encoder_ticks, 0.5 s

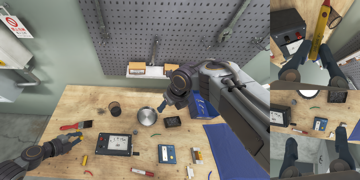R joints 170 -17 -20 114 -36 -57 13, 344 -226 399, 0 0 -100, 0 -100 0, 72. L joints 128 47 18 108 -1 -19 24, 426 194 215, 29 -62 -73, 68 -40 61, 14. Torso joints 667. Base. Camera 225 -27 797, 51 -21 -84, -39 -92 0
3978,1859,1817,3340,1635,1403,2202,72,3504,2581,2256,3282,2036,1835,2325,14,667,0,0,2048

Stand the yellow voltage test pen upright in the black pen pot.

3977,1860,1817,3340,1635,1403,2202,72,3386,2553,2408,3233,1988,1909,2611,0,667,0,0,2048
